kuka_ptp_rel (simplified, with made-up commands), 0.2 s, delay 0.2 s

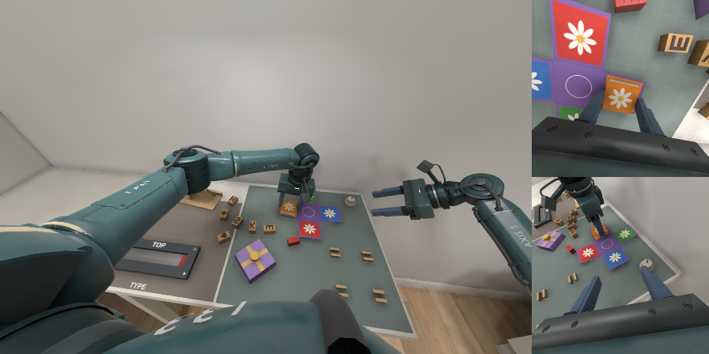R joints 43 37 -30 76 -85 80 -65, 552 -187 923, 13 78 -62, 99 -16 0, 70. L joints 74 13 -87 67 -107 90 -116, 531 71 848, -2 12 -99, -17 98 12, 54. Torso joints 397. Base. Camera 110 26 1333, 72 23 -65, 30 -95 0

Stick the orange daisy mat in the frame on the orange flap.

R: PTP_REL {A1 0.04, A2 -0.05, A3 -0.02, A4 -0.14, A5 0.00, A6 0.02, A7 -0.06}
L: PTP_REL {A1 -0.34, A2 -0.12, A3 -0.20, A4 -0.55, A5 -0.18, A6 -0.48, A7 -0.32}
L: GRIP(50.9)
